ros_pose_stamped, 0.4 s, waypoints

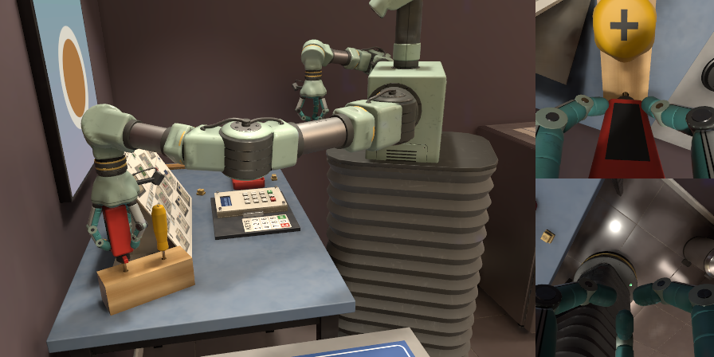R 341 -384 1049, 0 0 -100, -86 -50 0, 20, tips 0 -18 133, 16 9 133, -15 9 133. L 557 509 1003, 0 0 -100, -99 16 0, 43, tips 0 28 147, 23 -14 146, -27 -18 147. Base. Camera 7 1225 1446, 29 -89 -35, -96 -29 -4
right_pose: {position: {x: 0.3410, y: -0.3843, z: 1.0491}, orientation: {x: -0.867, y: 0.499, z: 0.000, w: 0.001}}
right_gripper: {position: 0.0196}
right_thumb: {thumb_x: 0.0000, thumb_y: -0.0175, thumb_z: 0.1326}
right_index: {index_x: 0.0159, index_y: 0.0086, index_z: 0.1327}
right_middle: {middle_x: -0.0154, middle_y: 0.0088, middle_z: 0.1328}
left_pose: {position: {x: 0.5568, y: 0.5090, z: 1.0033}, orientation: {x: 0.646, y: -0.763, z: -0.002, w: 0.001}}
left_gripper: {position: 0.0428}
left_thumb: {thumb_x: 0.0000, thumb_y: 0.0282, thumb_z: 0.1466}
left_index: {index_x: 0.0233, index_y: -0.0139, index_z: 0.1465}
left_middle: {middle_x: -0.0272, middle_y: -0.0185, middle_z: 0.1466}
base: {forward: 0.0000, left: 0.0000, turn_left: 0.000}

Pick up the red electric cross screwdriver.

right_pose: {position: {x: 0.3409, y: -0.3842, z: 1.0492}, orientation: {x: -0.867, y: 0.499, z: 0.002, w: 0.000}}
right_gripper: {position: 0.0192}
right_index: {index_x: 0.0151, index_y: 0.0080, index_z: 0.1328}
right_middle: {middle_x: -0.0146, middle_y: 0.0082, middle_z: 0.1328}
left_pose: {position: {x: 0.5570, y: 0.5096, z: 1.0246}, orientation: {x: 0.642, y: -0.767, z: 0.000, w: -0.002}}
left_gripper: {position: 0.0280}
left_thumb: {thumb_x: 0.0000, thumb_y: -0.0037, thumb_z: 0.1307}
left_index: {index_x: -0.0104, index_y: 0.0053, index_z: 0.1226}
left_middle: {middle_x: 0.0097, middle_y: 0.0075, middle_z: 0.1216}
base: {forward: -0.0001, left: 0.0002, turn_left: -0.001}
